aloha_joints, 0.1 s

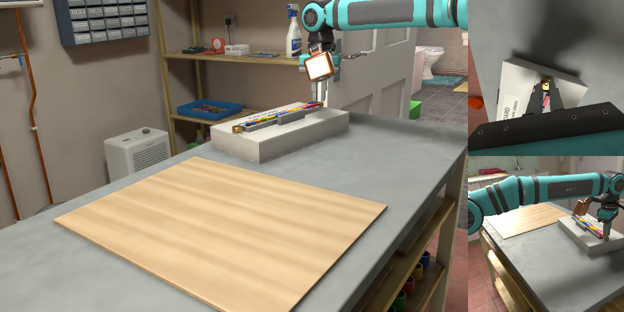R joints 6 24 69 0 86 -120, 892 -93 91, 1 0 -100, -91 -40 -1, 13. Base. Camera 236 954 377, 65 -67 -35, -73 -68 -6
[0.112, 0.414, 1.213, 0.002, 1.502, -2.099, 0.12, 0.000, 0.000, 0.000]

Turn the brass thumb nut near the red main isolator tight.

[0.113, 0.416, 1.209, 0.006, 1.507, -2.659, 0.12, 0.000, 0.000, 0.000]
